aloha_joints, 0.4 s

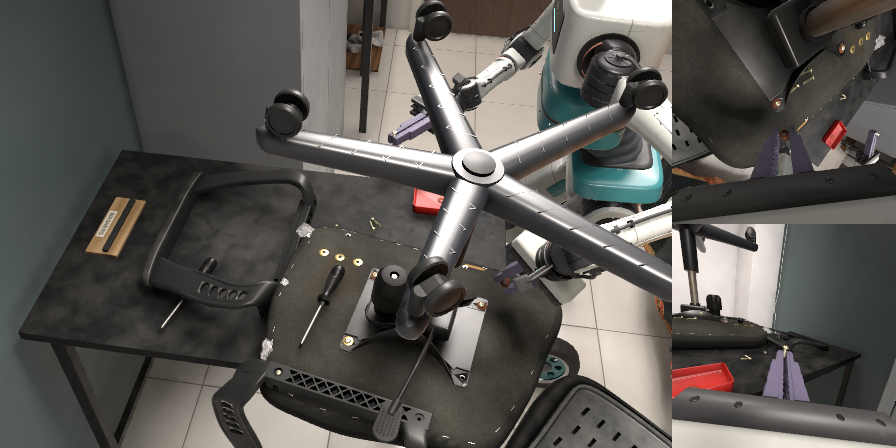R joints 21 16 -64 101 -35 -12 -120, 453 169 828, 58 81 0, 81 -58 0, 4. L joints 92 127 -91 91 119 -91 20, 187 588 871, 29 -41 -86, 75 -46 47, 18. Torso joints 274. Base. Camera 338 1448 1845, 13 -69 -72, -98 -21 2
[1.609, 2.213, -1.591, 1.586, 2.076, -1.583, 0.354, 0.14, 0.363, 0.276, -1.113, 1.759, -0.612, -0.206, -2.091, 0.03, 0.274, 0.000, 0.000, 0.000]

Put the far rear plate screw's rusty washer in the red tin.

[1.628, 2.291, -1.586, 1.958, 2.050, -1.523, 0.343, 0.10, 0.363, 0.276, -1.114, 1.760, -0.611, -0.207, -2.091, 0.00, 0.274, 0.000, 0.000, 0.000]
